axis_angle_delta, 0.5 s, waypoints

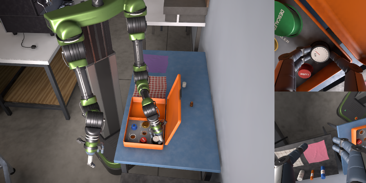R 562 -421 281, 0 0 -100, -57 82 0, 66, tips 0 -42 145, 12 41 147, -12 40 146. L 548 -6 37, 0 0 -100, 100 -9 0, 45, tips 0 31 145, 12 -31 146, -12 -31 147. Base. Camera 1193 -591 1334, -58 41 -70, 61 79 -5

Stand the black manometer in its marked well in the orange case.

right position: 0.0 0.0 0.0; thumb: 0.0 0.0 0.0; index: 0.0 0.0 0.0; middle: 0.0 0.0 0.0
left position: 0.0 0.0 -0.5; gripper: 3.0; thumb: 0.0 -0.4 0.0; index: 0.0 0.4 -0.1; middle: 0.0 0.4 0.0
base: 0.0 0.0 0.0
